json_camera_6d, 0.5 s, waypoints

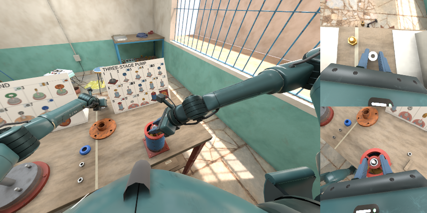R -25 89 457, -61 41 68, 32 -66 68, 36. L -406 -5 757, -13 13 98, 98 -12 14, 27. Base. Camera 530, 0 -73 -68
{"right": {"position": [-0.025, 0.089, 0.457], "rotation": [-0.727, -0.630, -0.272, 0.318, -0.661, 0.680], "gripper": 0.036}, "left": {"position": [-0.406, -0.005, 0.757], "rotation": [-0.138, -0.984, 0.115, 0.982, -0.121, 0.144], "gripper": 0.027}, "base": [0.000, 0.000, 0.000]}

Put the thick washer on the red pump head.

{"right": {"position": [-0.024, 0.090, 0.458], "rotation": [-0.731, -0.628, -0.268, 0.318, -0.661, 0.680], "gripper": 0.046}, "left": {"position": [-0.406, -0.005, 0.757], "rotation": [-0.138, -0.984, 0.115, 0.982, -0.121, 0.143], "gripper": 0.018}, "base": [0.000, 0.000, 0.000]}
